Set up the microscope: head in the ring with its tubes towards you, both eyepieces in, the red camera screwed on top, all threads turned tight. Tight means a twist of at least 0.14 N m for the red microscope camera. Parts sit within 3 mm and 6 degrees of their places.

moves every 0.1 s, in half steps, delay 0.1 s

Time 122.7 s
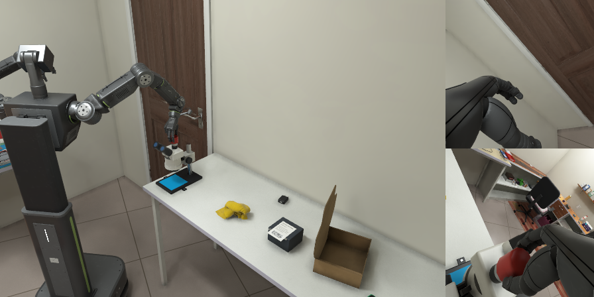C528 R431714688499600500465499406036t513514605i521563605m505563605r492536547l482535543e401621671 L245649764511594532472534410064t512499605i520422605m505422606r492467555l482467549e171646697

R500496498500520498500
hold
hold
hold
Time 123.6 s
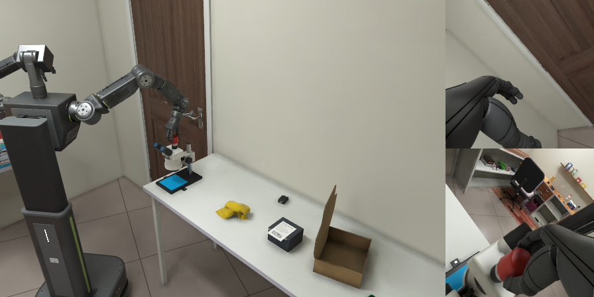C528 R432714688499600500451500413038t512514604i520564605m505564605r492536547l482535543e401623671 L244649764511594532472534410064t512499605i520422605m505422606r492467555l482467549e171646697

R499498498502416500500t500498500i500501500m500501500
R499498498502392500500t500498500i500502500m500502500
R499496498502376500500t499495500i500505500m500505500r500500501l500500501e480456481
R497496497500372500500t500495500i500506500m500506500r500499504l501498502e501466445
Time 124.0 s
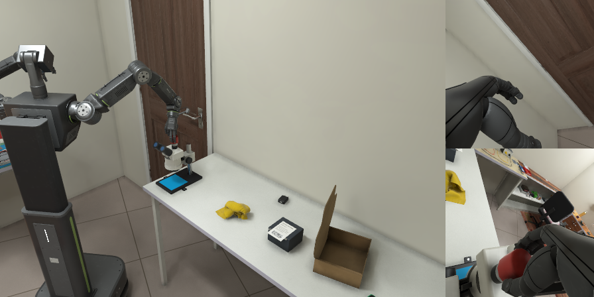C528 R432715688499600500501500400043t512511605i520566605m505567605r492536547l482535543e398618673 L245649764511594532472534410064t512499605i520422605m505422606r492467555l482467549e171646697

R497498497502370500500t500497500m500503500r500499503l500499503e518478416
R498500500502370500500m500501500r500499505l501498503e526490401
R500500502502370499500r500499504l500499505e517488405
R500498502502370499500r500499504e510490406
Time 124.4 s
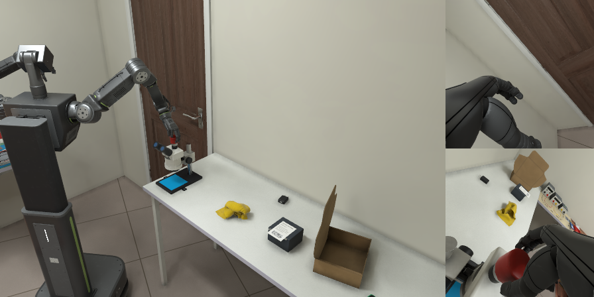C528 R432714688498600500571501429052t512507605i520571605m505571605r492534552l482533546e399613660 L244649764511594532472534410064t512499605i520422605m505422606r492467555l482467549e171646697

R498498501502370499500r500500502e503488410
R496498499502370499500
R496498499502372499500
R499498498502372499500
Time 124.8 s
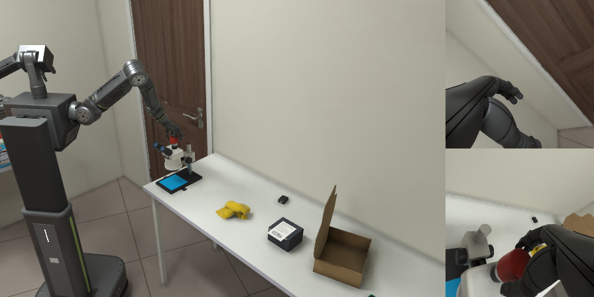C528 R432714688499600500600501500052t512507605i520571605m505571605r492534555l482532550e400611645 L244649764511594532472534410064t512499605i520422605m505422606r492467555l482467549e171646697

R499498496502372500500
R499500496502370500500
R501500496502370499500
R501500496502370499500
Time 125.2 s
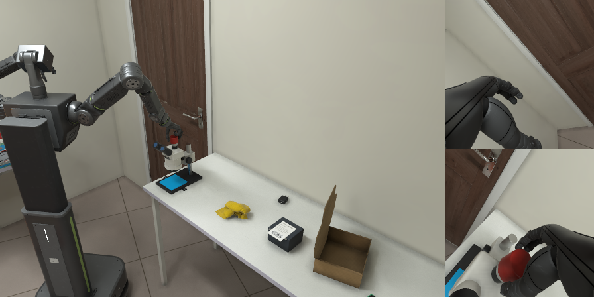C528 R431714688499600500571501570052t512507605i520571605m505571605r492534555l482532550e399611631 L244649764511594532472534410064t512499605i520422605m505422606r492467555l482467549e171646697

R501498494502372499500
R501498494500372500500e528552478
R501498496500372500500
R501500496500374500500
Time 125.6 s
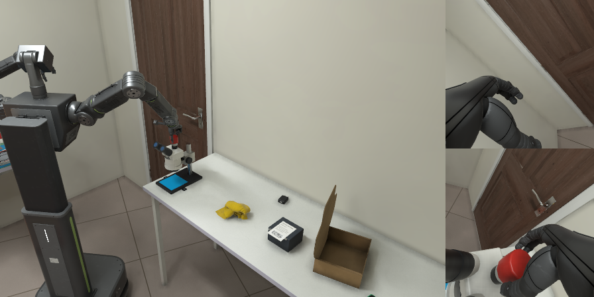C528 R431714688499600500502500600052t512507605i520571605m505571605r492534555l482532550e402618623 L244649764511594532472534410064t512499605i520422605m505422606r492467555l482467549e171646697

R501500496502390500500
R499498496501412502500
R499498496500446502500
hold
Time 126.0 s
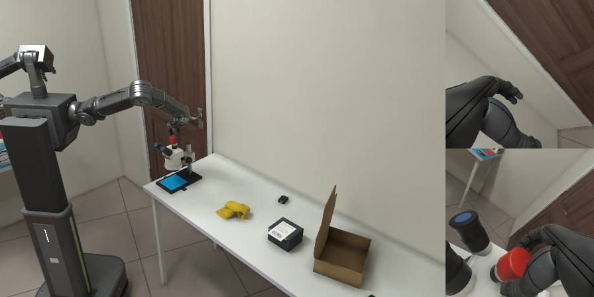C528 R432714688499600500442499581052t512507605i520571605m505571605r492534555l482532550e408628625 L245649764511594532471534410064t512499605i520422605m505422606r492467555l482467549e171646697

R497498497500494500500
hold
hold
R498498500500504500500t500502500i500497500m500497500
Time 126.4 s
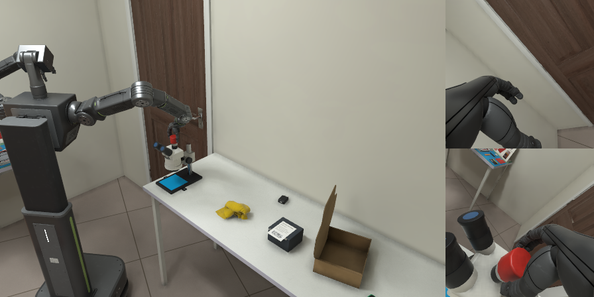C528 R432714688499600500437499578052t512507605i520571605m505571605r492534555l482532550e409629626 L244649764511594532472534410064t512499605i520422605m505422606r492467555l482467549e171646697

R498498500500506500500t500505500i500495500m500495500
R498498500500512500500i500495500m500495500
R499498498500518500500t500504500i500495500m500495500
R499498498500536500500t500504500i500495500m500495500
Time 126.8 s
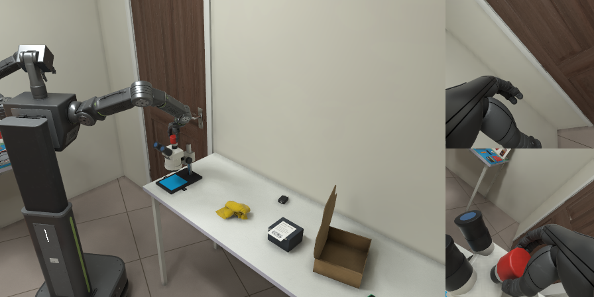C528 R432714688499600500441499580043t512511605i520566605m505566605r492534555l482532550e409629626 L245649764511594532472534410064t512499605i520422605m505422606r492467555l482467549e171646697

R499498498500556500500t500504500i500495500m500498500
R499498498500586500500t501500500i499499500m500499500
R499498498498610500500t502510499i499496500m500496499
R499498498498626500500t503520496i499491498m500491497r500500498l501501498
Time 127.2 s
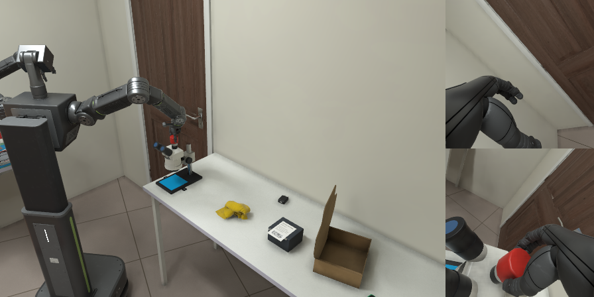C528 R432714688499600500474499597040t512512605i520564606m505564606r492534555l482532550e406624623 L245649764511594532472534410064t512499605i520422605m505422606r492467555l482467549e171646697

R497498497498630500500t503527493i499487497m500488496
R497498497498632500500r500500498
R499498498498632500500t503526493i498486497m500487496r500500498l500500498
R499498498498632500500t503526493r500500498e487462571
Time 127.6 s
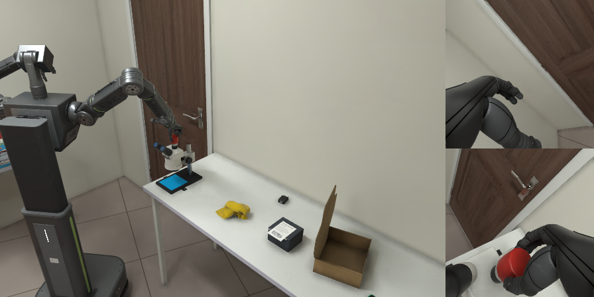C528 R432714688498600500550501587036t512514604i521563605m505563605r492534553l483533548e400614625 L245649764511594532472534410064t512499605i520422605m505422606r492467555l482467549e171646697

R499498498498632500500r500500498l500500498
R499498498498630500500
R499498498498630500500r500500498l500501498e504500587
R499498498498630500500
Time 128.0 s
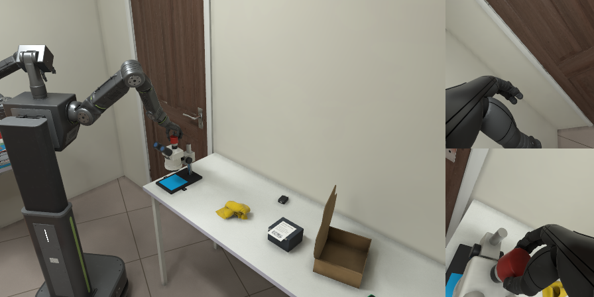C528 R432714688499600501597501526036t512514605i521563605m505563605r492534551l482533545e399609637 L244649764511594532472534410064t512499605i520422605m505422606r492467555l482467549e171646697

R499498498498632500500r500500498l500501498
R499498498498632501500e521536565
R499498498498632501500e517538564
R499498498498632501500r499501499l500501499e504526579
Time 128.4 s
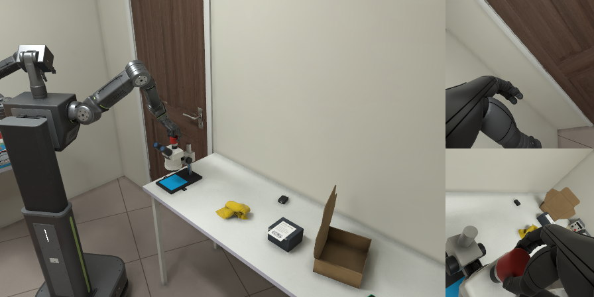C528 R432714688499600500586501450036t512514605i520562605m505563605r492534549l482535543e401613649 L244649764511594532472534410064t512499605i520422605m505422606r492467555l482467549e171646697

R499498498498632500500e491518588
R500498498498632500500e484516591
R500498498500630500500e488522577
R500498498500624500500m500489497r500501499e497530557
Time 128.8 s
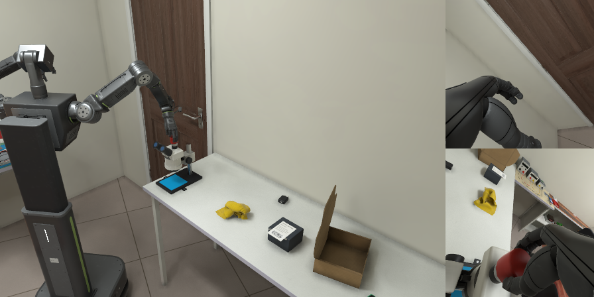C528 R431714688499600499524499403036t513513605i520562605m505562605r491535548l482535543e401617663 L244649764511594532472534410064t512499605i520422605m505422606r492467555l482467549e171646697

R500498498500614500500e503532540
R502498499500594500500
R502498499500572498500e507522512
R502498499500544498500
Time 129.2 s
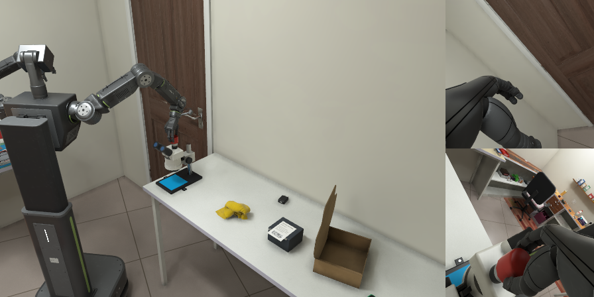C528 R431714688498600500461499408036t512514605i520562605m505563605r491536547l482535542e401621671 L245649764511594532472534410064t512499605i520422605m505422606r492467555l482467549e171646697

hold
Rt504527493m499487496r500501500
R500498498
hold
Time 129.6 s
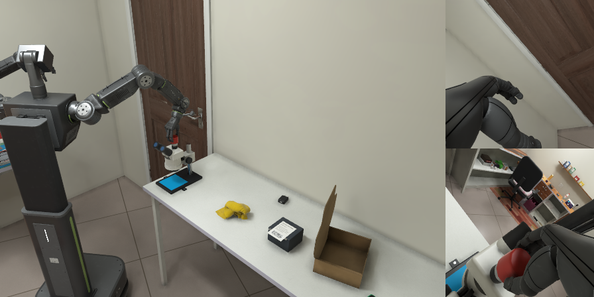C528 R431714688499600500448499414036t511514604i520562605m505563605r491536547l482535542e401623671 L244649764511594532472534410064t512499605i520422605m505422606r492467555l482467549e171646697

Rt503520495i499490498m500490497
R500498498500496500500t501507499i500497499m500497499
R500498498500490500500t500499500i500501500m500501500
R500498498502470500500t500499500i500501500m500501500
R499498498502448500500t500498500i500501500m500501500e481480512
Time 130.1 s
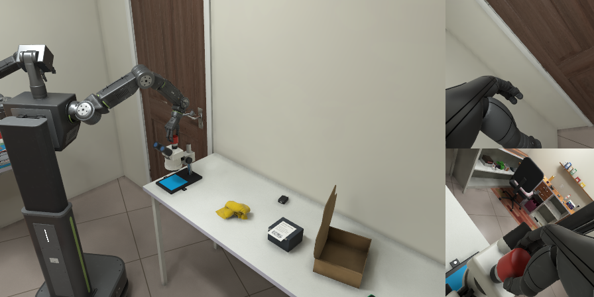C528 R432714688499600500450499413039t512513604i521564605m504564606r491536547l482535542e401623671 L244649764511594532472534410064t512499605i520422605m505422606r492467555l482467549e171646697

R499498498502418500500t500498500i500502500m500502500
R499498498500394500500t500495500i500505500m500505500r500499501l500499501
R499496498500380500500t500495500i500506500m501506500l501498502e480458481
R497496497500374500500t501497500i499504500r500497503l500499503e503468443
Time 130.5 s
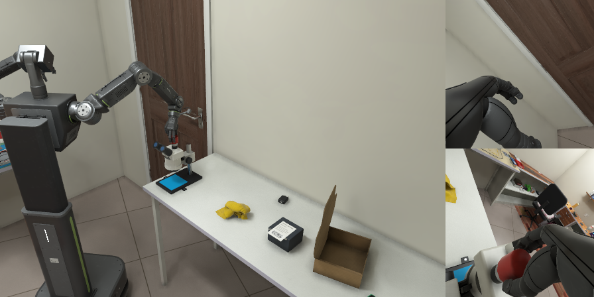C528 R432714688499600500490500401045t512510604i521567605m504567606r492536547l482535543e398618673 L245649764511594532472534410064t512499605i520422605m505422606r492467555l482467549e171646697

R497498497502374500500m501502500r500499506l501498504e521478414
R498500500504374501500r500499505l500499505e528490402
R500500500504374499500e518490410
R500500502502374499500r500500502e508486417
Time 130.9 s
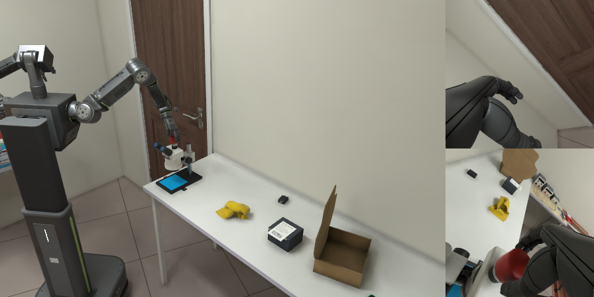C528 R432714688498600500561501421052t512507604i520571605m505572606r492534553l482533547e399613661 L244649764511594532472534410064t512499605i520422605m505422606r492467555l482467549e171646697

R498498501502374499500r500500502l500500501e502488414
R498498501502374499500
R498498500502374499500
R499498498502374499500
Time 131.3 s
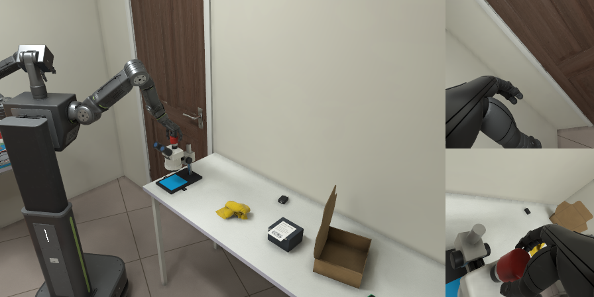C528 R432714688499600500599501484052t512507604i520571605m505572606r492534555l482533550e400611645 L244649764511594532472534410064t512499605i520422605m505422606r492467555l482467549e171646697

R499498496502374499500
R499498496502374499500
R499500496502374499500
R499500496502378500500
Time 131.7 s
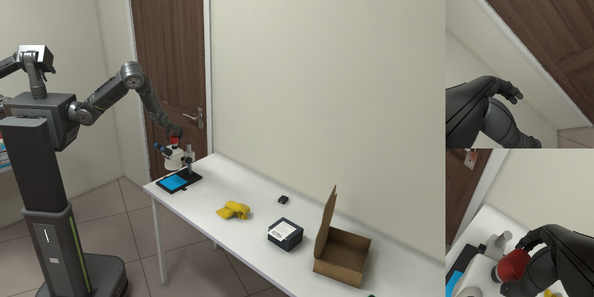C528 R432714688499600500582501557052t512507604i520571605m505572606r492534555l482533550e399610632 L244649764511594532472534410064t512499605i520422605m505422606r492467555l482467549e171646697

R499500494500394500500
R501498494500414500500
R501498496500448500500
hold
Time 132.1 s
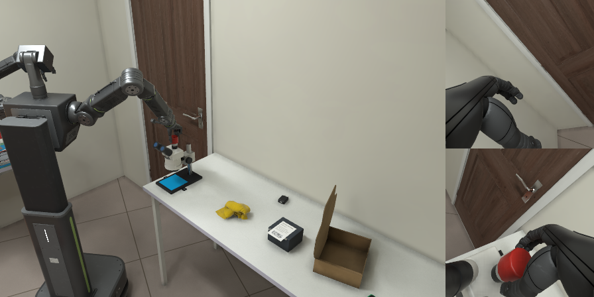C528 R432714688499600500530500595052t512507604i520571605m505572606r492534555l482533550e401615624 L245649764511594532472534410064t512499605i520422605m505422606r492467555l482467549e171646697

R498498500500494500500
hold
hold
R499498498502504500500t500503500i500497500m500497500
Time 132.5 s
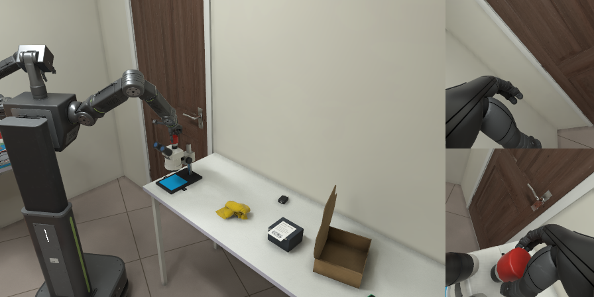C528 R432714688499600500519501598052t512507604i520571605m505572606r492534555l482533550e401616624 L244649764511594532472534410064t512499605i520422605m505422606r492467555l482467549e171646697

R499498498502506500500t500505500i500495500m500495500
R499498498500512500500t500505500m500495500
R499498498500516500500t500505500i500495500m500494500
R499500498500530500500t500504500i500495500m500494500
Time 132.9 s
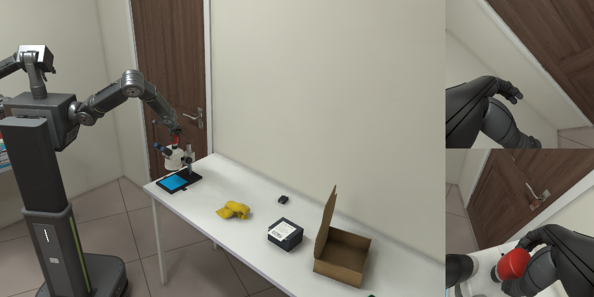C528 R432714688499600500522500597043t513511604i520567605m505567606r492534555l482533550e401616623 L245649764511594532472534410064t512499605i520422605m505422606r492467555l482467549e171646697

R499500498500544500500t500504500i501500500m500499500
R499500498500566500500t501505500i500498500m500497499
R499498498498582500500t502515498i499493499m499492498r500500498l501500499e489472538
R499498498498590500500t503523495i498488498m499487496l501500498
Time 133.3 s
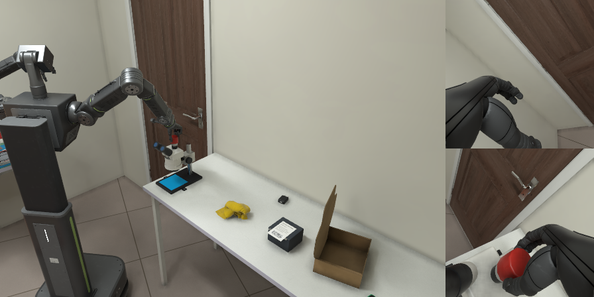C528 R432714688499600500545500589040t512513605i520565606m506566606r492534555l482533550e400614625 L244649764511594532472534410064t512499605i520422605m505422606r492467555l482467549e171646697

R499500498498586500500t502525493i498487497m499486495r500500497
R499500498498572500500t502526493i499485497m500485496l501500498e497484547
R499498496498554500500r500500498l501500498
R499498496500532500500m500486496r500500498
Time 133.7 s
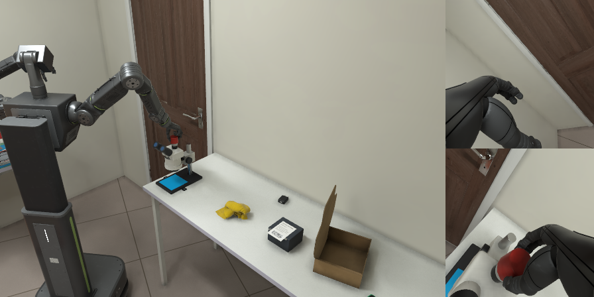C528 R432714688499600500583501556037t513515605i520564605m505564605r492534552l483533548e399610632 L244649764511594532472534410064t512499605i520422605m505422606r492467555l482467549e171646697

Rt502522494i498488498m500487496r500500498l500500498
Rt501518496i498490498m500489497r500500498l500500498
Rr500500498
Rt501520496i498489498r500501498l500501499
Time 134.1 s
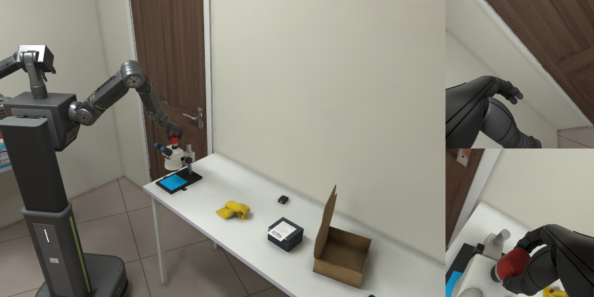C528 R432714688499600500590501544037t513515605i521564605m506564606r492533550l483533545e399610635 L244649764511594532472534410064t512499605i520422605m505422606r492467555l482467549e171646697

Rt501516497i498491499m500491498
R499498498500496500500t500506499i500497499m500497499r500500501l501500500
R499498498500490500500t500499500i500501500m500501500l500499501
R499500498500472500500t500499500i500501500m500501500
R499498498500450500500t500498500i500502500m500502500
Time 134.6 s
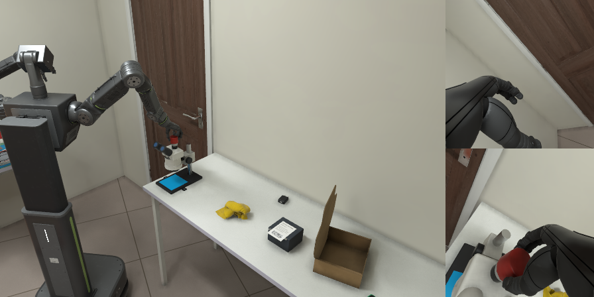C528 R432714688499600500589501546039t513513605i521565605m506565606r492534550l483533545e399610635 L244649764511594532472534410064t512499605i520422605m505422606r492467555l482467549e171646697

R499498498502420500500t500498500i500502500m500502500
R499498498502398500500t500495500i500505500m500505500r500500501l500500501
R499500498502384499500t500495500i500505500r500500503
R499500496502380499500r500500503l500500501
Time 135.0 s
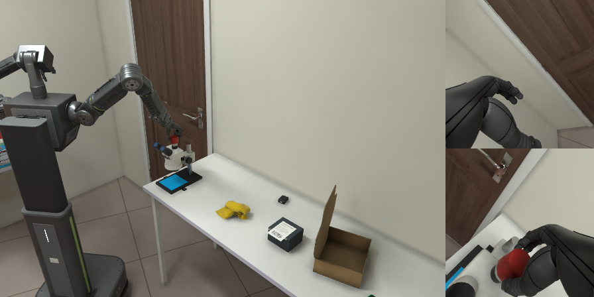C528 R432714688499600500564501577045t513510605i521568606m506568606r492534550l482533545e399612628 L244649764511594532472534410064t512499605i520422605m505422606r492467555l482467549e171646697

R499500496502380500500i499501500r500500503l500500501e527552472
R499500496502380500500r500500503l500500501
R499500496500380500500l500500501
R499500496500380500500t500501500l500500501
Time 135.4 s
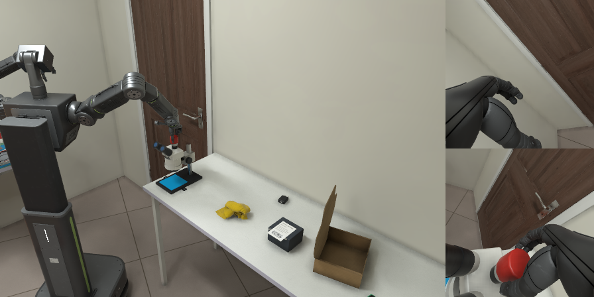C528 R432714688499600501496499600052t513507605i520571605m506571606r492533554l482533547e403620622 L244649764511594532472534410064t512499605i520422605m505422606r492467555l482467549e171646697

R497498497500380500500l501500501
R497498497500380502500l501500503
R497498497500380502500
R499498498500384502500l500500501
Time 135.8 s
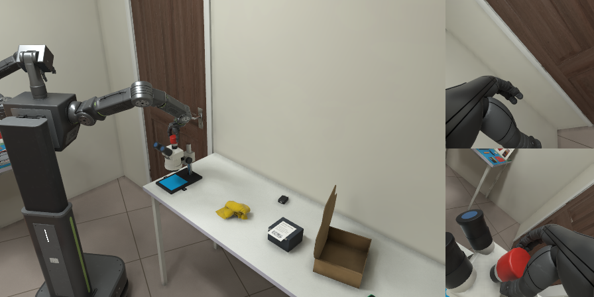C528 R432714688500600500431500572051t513507605i520571605m506571606r492533555l482532548e410631627 L245649764511594532472534410064t512499605i520422605m505422606r492467555l482467549e171646697

R499498496501406502500e520542554
R499496494500430500500e505492571
R497498495500450500500e492458584
R494498501500470500500l500500501
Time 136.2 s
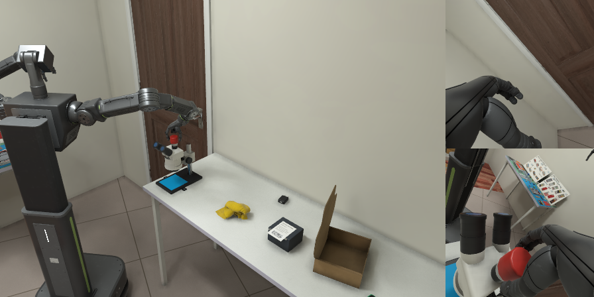C528 R432714688499600500402499521051t513508605i520571605m506571606r492533555l482532550e413638636 L245649764511594532472534410064t512499605i520422605m505422606r492467555l482467549e171646697

Re495482538
hold
hold
R499500496500500500500
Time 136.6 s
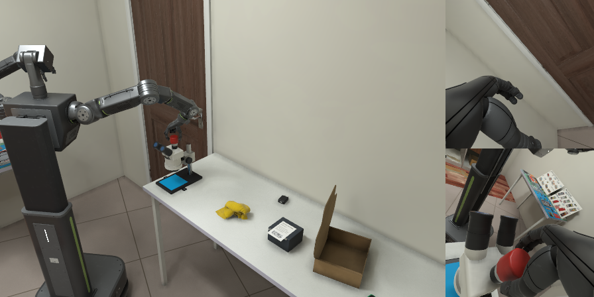C528 R432714688499600500400499507051t513508605i520571605m506571606r492533555l482532550e412633644 L244649764511594532472534410064t512499605i520422605m505422606r492467555l482467549e171646697

hold
Rt499504500i500496500m500496500
R496498499500504500500i500495500m500494500
R498498500500508500500t500504500
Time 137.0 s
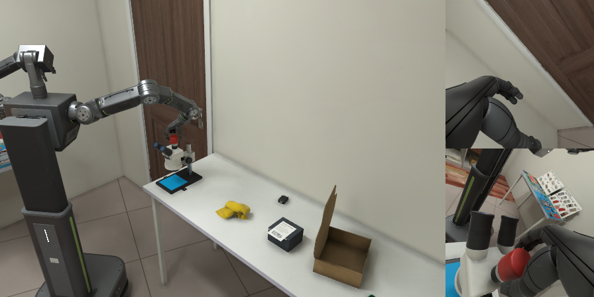C528 R432714688499600500400499507049t513508605i520570606m506570606r492533555l482532550e412633644 L245649764511594532472534410064t512499605i520422605m505422606r492467555l482467549e171646697

R499498498500512500500t500504500i500495500m500494500
R499498498500520500500t500504500i500495500m500494500
R499498498500538500500t500504500i500495500m500499499
R499498498500556498500t501507499i500497499m499496498l500500499
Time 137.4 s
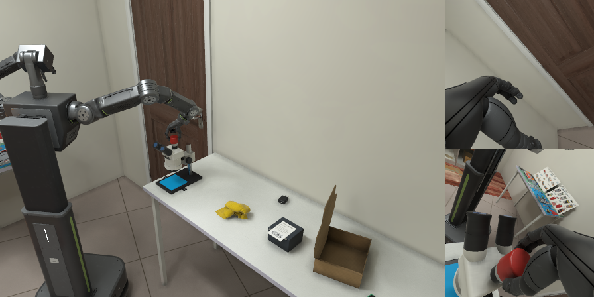C528 R432714688499600500401499514040t512512605i520565606m506565606r492533555l482532550e412633643 L244649764511594532472534410064t512499605i520422605m505422606r492467555l482467549e171646697

R499498498500566500500t502517497i499493499m499491497r500500498l500500498
R499498498500566500500t503525494i499488498m499486496l501500498
R499498498500560500500t503525493i499487497r500500497l501500498
R499498498498554500500t503526493i498486497m500485496l501500498
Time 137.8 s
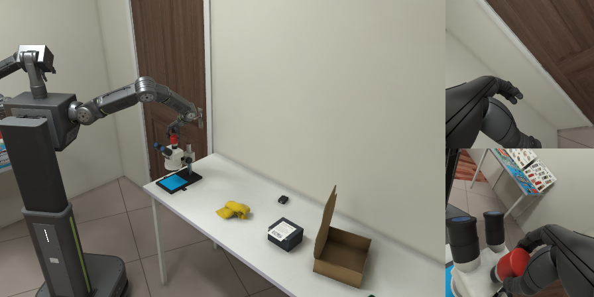C528 R432714688499600500412499547037t512514604i520564605m505564605r492533554l482532549e410628639 L245649764511594532472534410064t512499605i520422605m505422606r492467555l482467549e171646697

R499498498500550500500i498486497r500500498l500500498
R499498498500548500500r500500498l500500498
R499498498500548500500t502526493r499500498l500500498
R499498498498548500500
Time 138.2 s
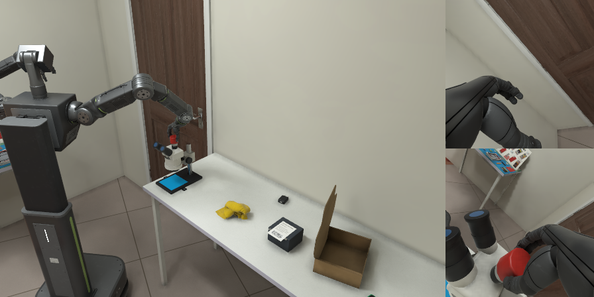C528 R432714688499600500431499572036t513514605i520563605m505563605r492533551l483533546e408624636 L244649764511594532472534410064t512499605i520422605m505422606r492467555l482467549e171646697

R499498498498548500500r500500498l500501498
R499498498500548500500
R499498498500548500500
R499498498500548500500r500501499l500501499
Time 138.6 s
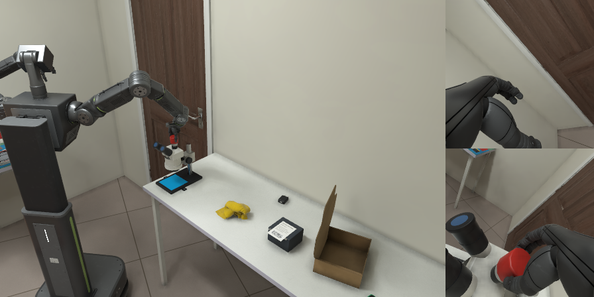C528 R432714688499600500455500589036t512514605i520563605m505563605r492533549l482533544e406620633 L244649764511594532472534410064t512499605i520422605m505422606r492467555l482467549e171646697

R499498498500548500500
R499498498500548498500
R499498498498548500500
R500498498498544500500t505526493r499501499l500501499
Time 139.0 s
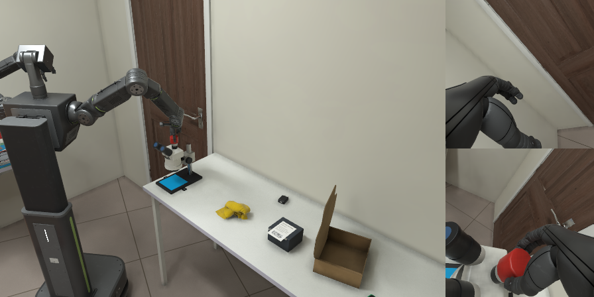C528 R431714688499600501482499598036t510514604i520563605m505564606r492534548l482534543e403617630 L244649764511594532472534410064t512499605i520422605m505422606r492467555l482467549e171646697

R500498498500536500500
R500498498500526500500t508526493
R500500498500500500500
Rr500501500
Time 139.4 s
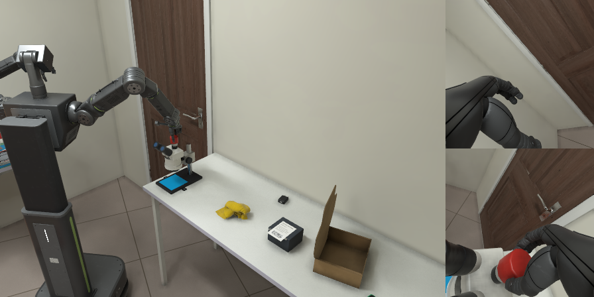C528 R431714688499600500504500600036t509514604i521562605m506564606r491535547l482535542e402615628 L244649764511594532472534410064t512499605i520422605m505422606r492467555l482467549e171646697

R500500498500490500500
hold
hold
hold
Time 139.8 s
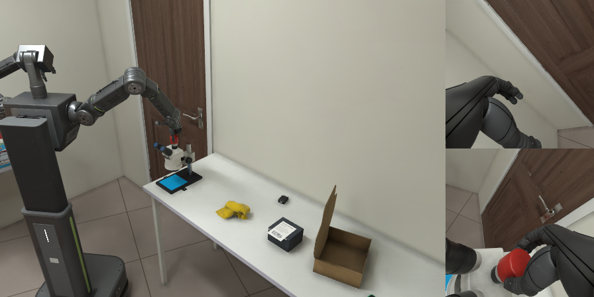C528 R431714688499600500500500600036t511514605i521562605m506564606r491536547l482535542e402615629 L244649764511594532472534410064t512499605i520422605m505422606r492467555l482467549e171646697

Rt507527492
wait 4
R499498498500506500500
R499498498500510500500
R499498498500514500500t508527493i497487497
R499498498500516500500
hold
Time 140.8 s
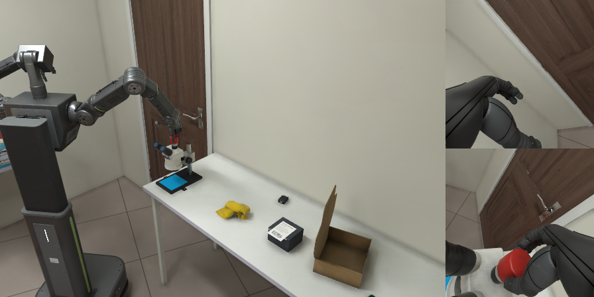C528 R431714688499600501504499600036t511514604i521562605m506564606r491536547l482535542e402615628 L244649764511594532472534410064t512499605i520422605m505422606r492467555l482467549e171646697

hold
R501500496
hold
hold
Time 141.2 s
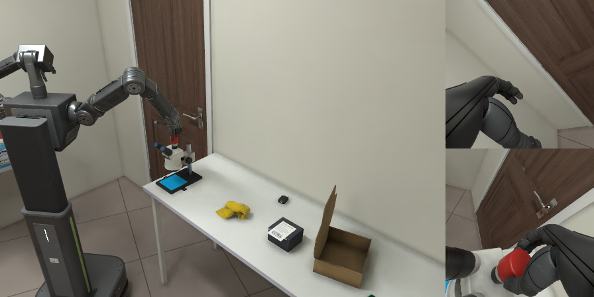C528 R431714688499600501508499600036t511514604i520562605m506564606r491536547l482535542e401615628 L244649764511594532472534410064t512499605i520422605m505422606r492467555l482467549e171646697

R500500498498498500500t507521495i498490498m499489497
R500500498500496500500t502507499i499497499m500496499
Rt500499500i500501500m500501500
Ri500501500m500501500
